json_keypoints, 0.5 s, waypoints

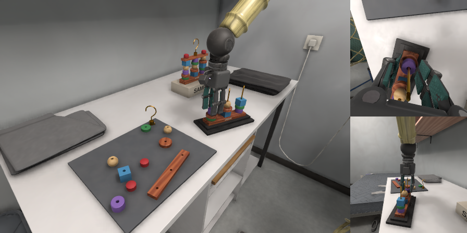R 639 -208 869, -1 0 -100, 82 -57 -1, 43. Camera 457 412 1204, 41 -75 -52, -87 -49 1
{"arm": {"points": [640.2, -208.0, 988.5, 613.1, -190.1, 868.8, 664.7, -226.0, 868.3]}}

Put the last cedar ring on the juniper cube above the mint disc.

{"arm": {"points": [655.0, -175.0, 1044.2, 628.5, -156.5, 924.4, 679.6, -193.0, 924.0]}}
